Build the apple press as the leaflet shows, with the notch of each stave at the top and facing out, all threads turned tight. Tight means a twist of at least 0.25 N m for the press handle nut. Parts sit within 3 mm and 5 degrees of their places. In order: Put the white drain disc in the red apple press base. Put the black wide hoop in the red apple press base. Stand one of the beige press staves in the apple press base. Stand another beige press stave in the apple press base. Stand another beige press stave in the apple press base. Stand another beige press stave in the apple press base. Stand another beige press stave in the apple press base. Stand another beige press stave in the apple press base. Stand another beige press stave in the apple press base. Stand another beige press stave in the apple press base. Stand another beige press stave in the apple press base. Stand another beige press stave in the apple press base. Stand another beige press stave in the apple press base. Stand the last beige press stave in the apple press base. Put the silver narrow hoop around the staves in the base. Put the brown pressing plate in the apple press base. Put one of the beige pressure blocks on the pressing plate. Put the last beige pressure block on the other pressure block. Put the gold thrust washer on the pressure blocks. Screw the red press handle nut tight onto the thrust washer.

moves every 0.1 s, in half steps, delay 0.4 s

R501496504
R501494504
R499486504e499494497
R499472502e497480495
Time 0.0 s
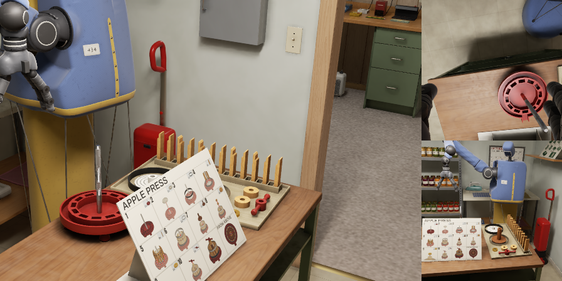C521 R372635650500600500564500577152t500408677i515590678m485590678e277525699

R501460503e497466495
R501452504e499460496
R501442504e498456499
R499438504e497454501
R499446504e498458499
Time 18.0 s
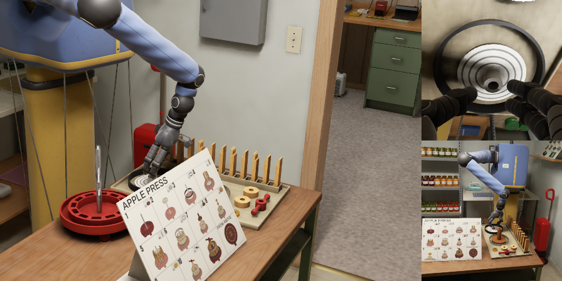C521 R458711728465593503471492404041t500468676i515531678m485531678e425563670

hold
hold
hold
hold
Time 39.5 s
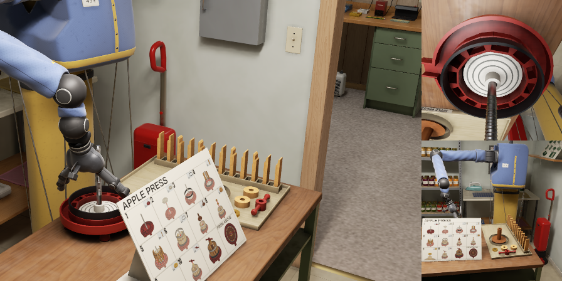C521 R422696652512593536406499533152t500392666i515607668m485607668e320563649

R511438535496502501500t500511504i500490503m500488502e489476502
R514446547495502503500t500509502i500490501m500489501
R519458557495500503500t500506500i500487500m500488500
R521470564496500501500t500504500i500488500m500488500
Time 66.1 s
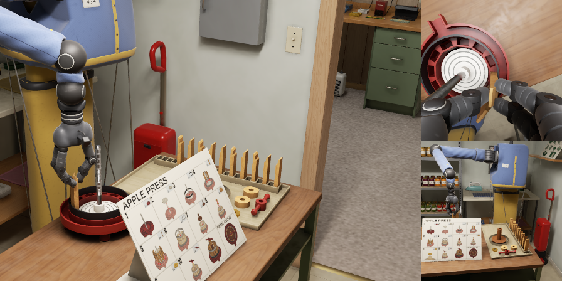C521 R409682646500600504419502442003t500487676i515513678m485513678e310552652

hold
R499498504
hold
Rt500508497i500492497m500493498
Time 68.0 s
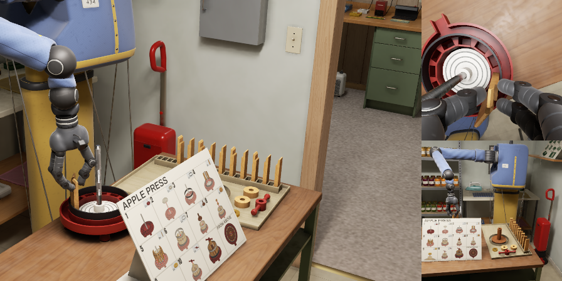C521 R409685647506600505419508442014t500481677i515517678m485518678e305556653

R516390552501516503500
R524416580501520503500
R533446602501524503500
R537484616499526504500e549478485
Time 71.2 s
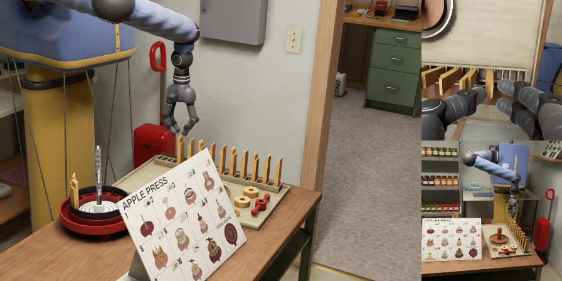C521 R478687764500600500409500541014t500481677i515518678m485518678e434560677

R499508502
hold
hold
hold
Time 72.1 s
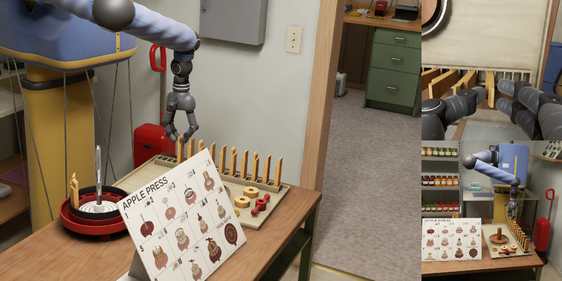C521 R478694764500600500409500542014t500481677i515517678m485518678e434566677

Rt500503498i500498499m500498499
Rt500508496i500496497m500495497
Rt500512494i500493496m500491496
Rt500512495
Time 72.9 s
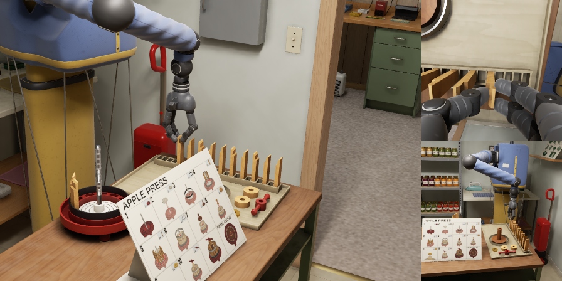C521 R478694764500600500409500542003t500487676i515513677m485512678e434566677

R480420477503530499500e449446464
R460436449504552499500
R444460422504570499500
R429482404504584499500
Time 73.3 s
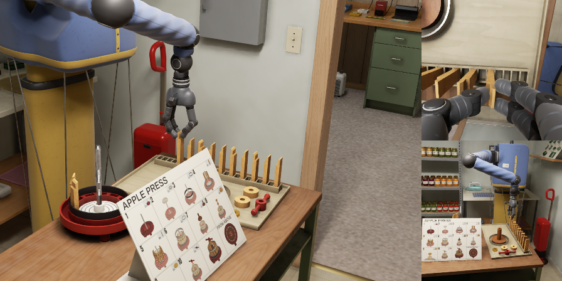C521 R478688764501600500409501542003t500487676i515513677m485512678e433563676

R424488399504592499500e351504429
R426488401503598497500e348500438
R427486404501600496500e346502448
R424486405501604496500e345506458
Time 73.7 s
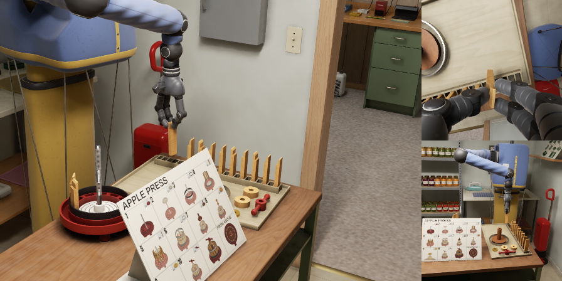C521 R469677752503600502433500575003t500487676i515513677m485512678e417555666

R425486403499606496500e348502468
R428486402499606496500e352496475
R427486404497606495500e363500486
R429486404497606495500e375494494
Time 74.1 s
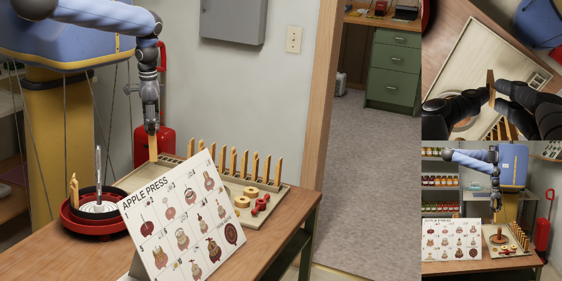C521 R454675730507600502498498600003t500487676i515513677m485512678e386555652

R426490406495606496500
R429484404495604496500
R429486404494600498500
R428484402494594500500e410496510
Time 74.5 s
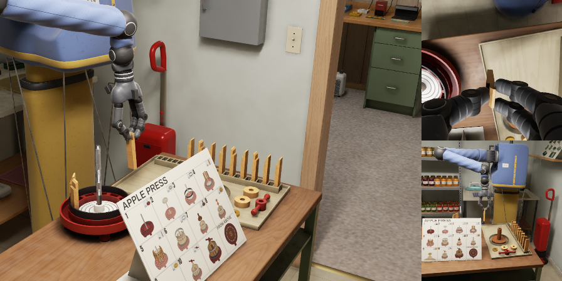C521 R440672712510599496561497579003t500487676i515513677m485512678e356555647

R428486402494588500500e415498514
R438496414493576502500e437492511
R452514435495560503500e466482507
R473518461497538503500e491478503
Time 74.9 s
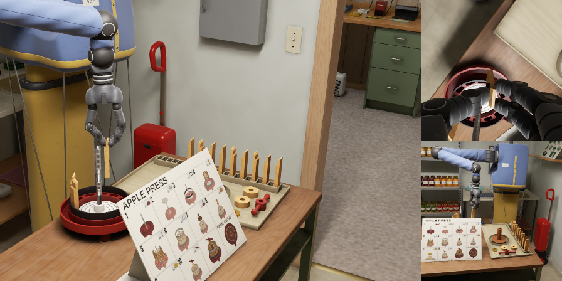C521 R423670688505599486600496509003t500487676i515513677m485512678e333555648

R489512484497516501500e493490502
hold
hold
hold
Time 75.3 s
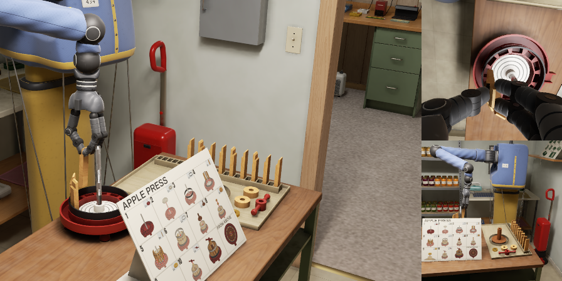C521 R411671671497598483591496460003t500487676i515513677m485512678e320552650

R500512506497496503500
R499526510496494507500
R499528508496494505500
R500520506
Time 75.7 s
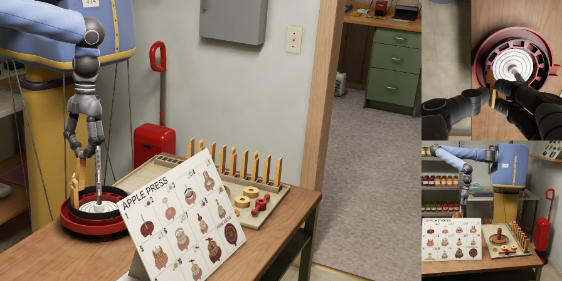C521 R410672670496598482590496456003t500487676i515513677m485512678e320550650

R498510506
hold
hold
hold
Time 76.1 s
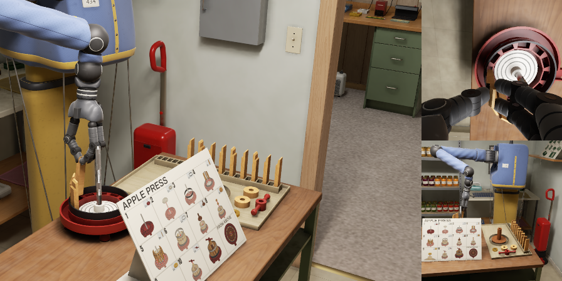C521 R410677671494598480591498460003t500487676i515513677m485512678e325552649

R501496503
hold
hold
R501496503
hold
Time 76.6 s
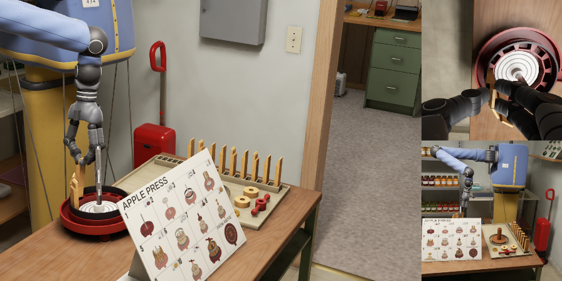C521 R410678671494598480591497460003t500487676i515513677m485512678e325553649

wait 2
R499504502
R497510501500502500500
R498508506
R502502507503500499500
R499498502506500496500
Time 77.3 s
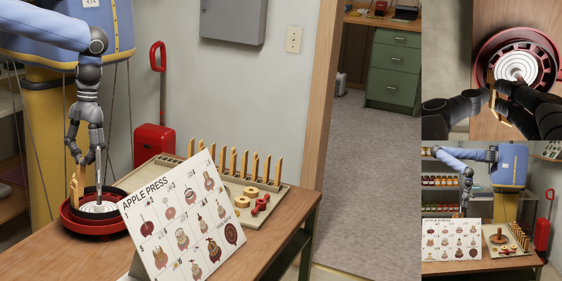C521 R410678671494598480591497460003t500487676i515513677m485512678e325553649

R494496492510500495500
R491498484515500492500
R492500480517500493500
R494500487512500496500
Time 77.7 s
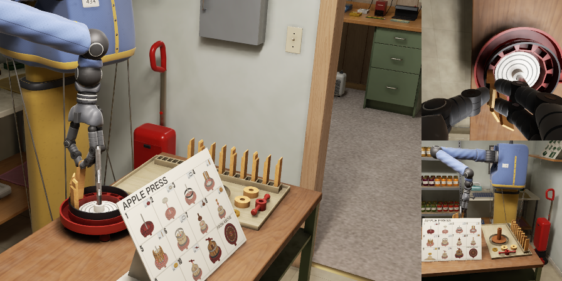C521 R410680671494598481591497459003t500487676i515513677m485512678e325554649

R499498497505500497500
hold
R503496505
hold
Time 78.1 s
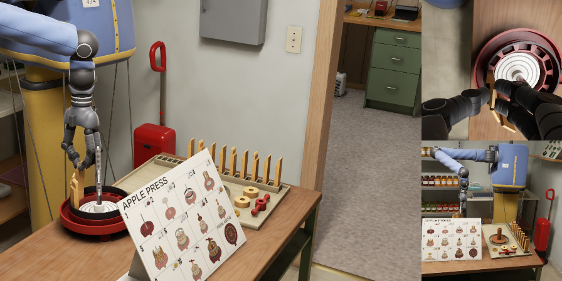C521 R409681668498600490591498459003t500487676i515513677m485512678e314556651

hold
R497498503
hold
Rt500510496i500492497m500491496
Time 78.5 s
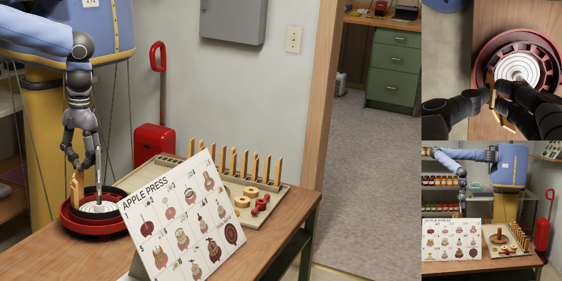C521 R409681668499600493591498459003t500487676i515513677m485512678e312556651

hold
hold
R497504497504500499500
R495512490509500499500e482502504
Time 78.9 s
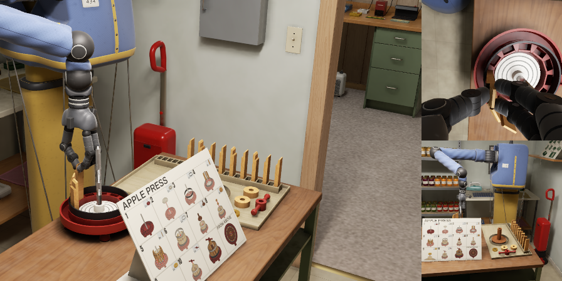C521 R408681668499600493591498459003t500487676i515513677m485512678e312556651

R494516492509500499500
R497516497503500497500
R497514503
R499508504
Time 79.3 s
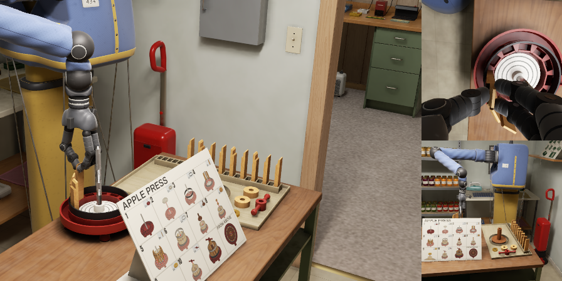C521 R408681667499600494591498459003t500487676i515513677m485512677e311557652

hold
hold
hold
Rt500507497i500494498m500493498
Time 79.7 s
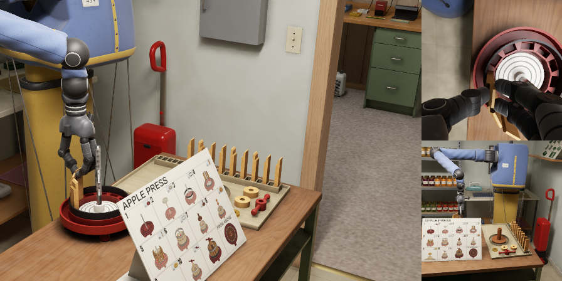C521 R407685666501600498591498459003t500487676i515513677m485512677e309557652

Rt500502499i500498499m500498499
Rt500499500i500501500m500501500
Rt500498500i500502500m500502500
Rt500497500i500503500m500503500
Rt500497500i500503500m500503500
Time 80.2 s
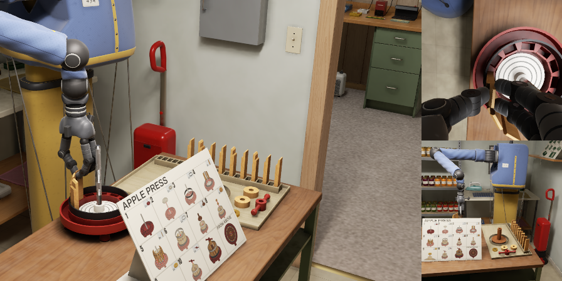C521 R407686666501600497591498459003t500487676i515513677m485512677e309558652

Rt500497500i500502500
Rm500502500
hold
Rt500499500i500501500m500501500
R499492504
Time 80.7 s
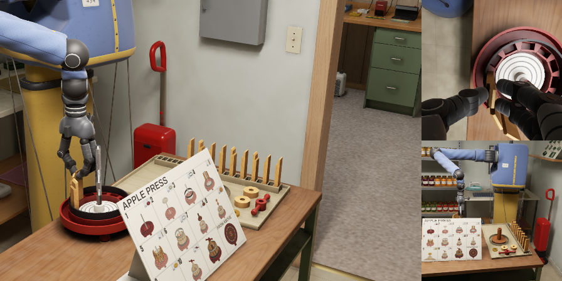C521 R407686666501600497591498459010t500483676i515516677m485515678e309558652

R499466504500498500500
R501440511500492500500
R508438545500472500500
R517456582500450500500e525480496
R522482609501434503500
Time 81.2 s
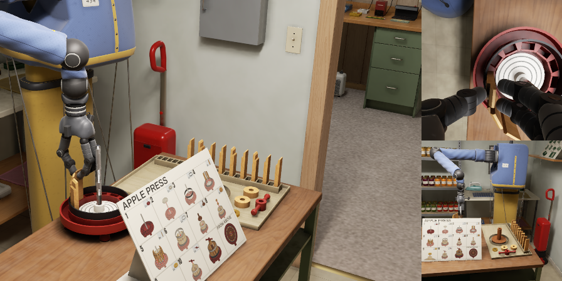C521 R407685666501600497591498459014t500481676i515518677m485517678e309558652

R527498619501428503500
R533506621501422503500
R540506619501418503500e605494483
R547506617501414503500e629488487
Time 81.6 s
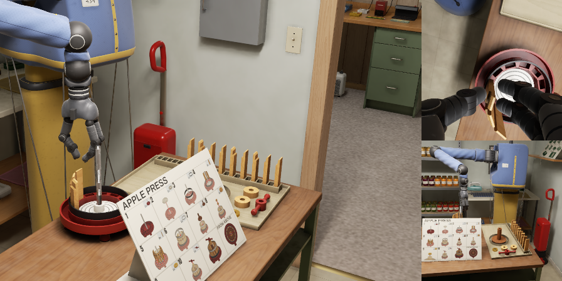C521 R409675677502600497598498483014t500481676i515518677m485518678e309554652

R555504613499412502500
R565504606499410502500
R574506601499408502500e655504510
R583506593499408502500e654498518
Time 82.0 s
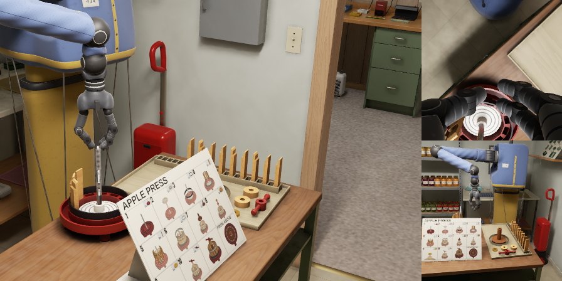C521 R417676701501600498592500539014t500481676i515518677m485518678e329552648

R589506587499408502500e649500527
R593504580499408502500e640502535
R598506573500408500500e628504541
R602504566498410499500e618502544
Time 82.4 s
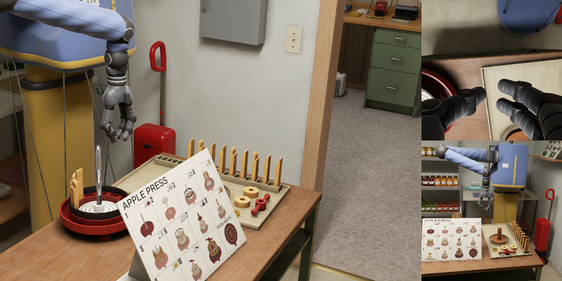C521 R431678722500600498549502587014t500481676i515518678m485518678e363551648

R605504563499412497500e607504547
R607504564499416497500e603500552
R606504561499418497500e593498550
R606504561499424497500e588504553
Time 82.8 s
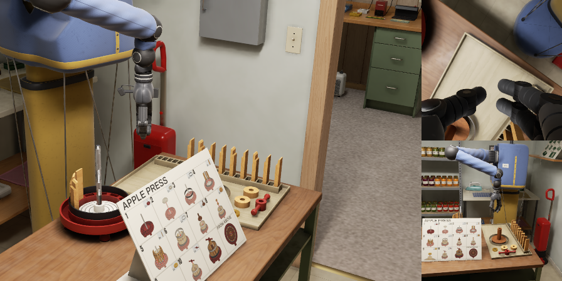C521 R451680738500600497484503599014t500481676i515518678m485518678e396550656

R602506560499430497500e583506555
R581520548499442497500e565512545
R556530534499458497500
R526524517501478498500
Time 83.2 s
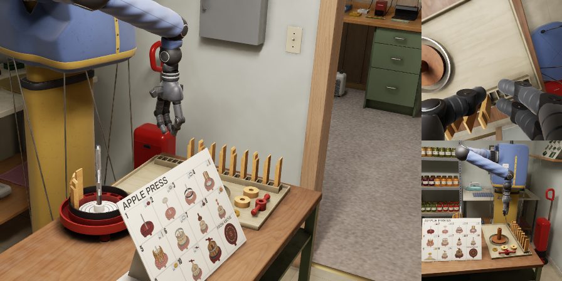C521 R470681749502600497436504577014t500481676i515518678m485518678e420549668

R506508506
hold
hold
R499514504499500497500
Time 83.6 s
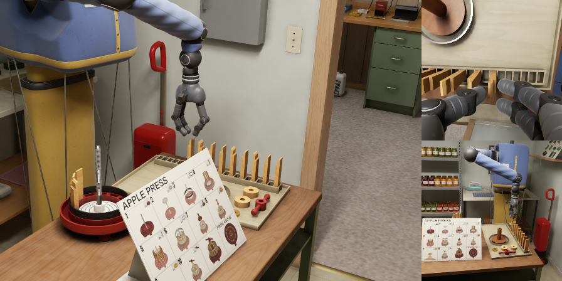C521 R489686759503600497409504542014t500481676i515518677m485518678e435551678

R501528504499500496500
R499532504
R499524502
R499516504
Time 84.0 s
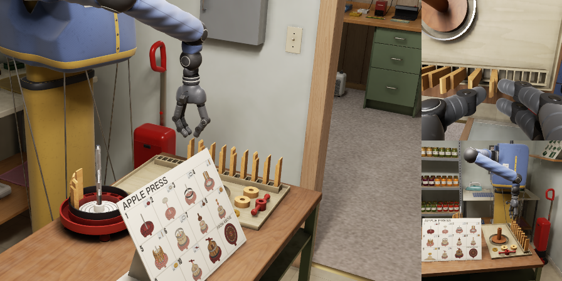C521 R489686759504600498409505541014t500481676i515518677m485518678e436552679

R499508504
hold
hold
hold
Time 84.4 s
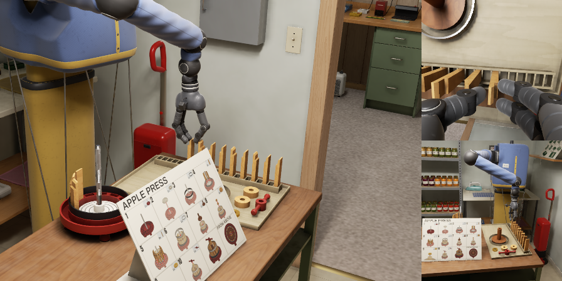C521 R489693759506600498409506541014t500481676i515518677m485518678e436557678

Rt500505500i500496500m500495500
hold
Rt500505500m500495500
Rt500505500i500496500m500495500
Rt500499500m500499500
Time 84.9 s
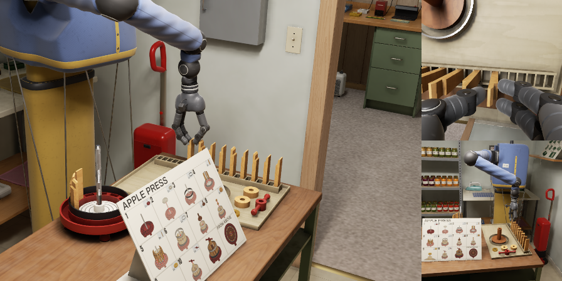C521 R489694759506600498409506541014t500481676i515518677m485517678e436558678

Rt500501499i500501500m500499499
Rt500506497i500498499m500496498
Rt500511496i500495498m500493497
Rt500512495i500492497m500491497
hold
